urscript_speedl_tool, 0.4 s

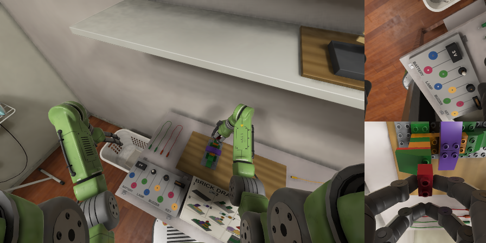R 195 740 426, -27 95 12, -40 0 -92, 9, tips 19 -12 145, 18 13 146, -18 4 146, -18 -5 146. L -357 617 286, 0 100 0, 81 0 58, 126, tips 18 74 147, 18 -74 147, -18 -74 147, -18 74 147. Base. Camera 900, 0 81 58, 100 0 0

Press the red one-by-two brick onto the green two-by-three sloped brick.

speedl(in_tool([0.007, 0.002, 0.034, -0.03, -0.02, -0.06]), a=5) # right
rq_move(255) # right
set_thumb([0.000, 0.000, 0.000]) # right
set_index([0.000, 0.000, 0.000]) # right
set_middle([0.000, 0.000, 0.000]) # right
set_ring([0.000, 0.000, 0.000]) # right
speedl(in_tool([0.000, 0.000, 0.000, 0.00, 0.00, 0.00]), a=5) # left
rq_move(0) # left
set_thumb([0.000, 0.000, 0.000]) # left
set_index([0.000, 0.000, 0.000]) # left
set_middle([0.000, 0.000, 0.000]) # left
set_ring([0.000, 0.000, 0.000]) # left
set_base([0.000, 0.000, 0.000])
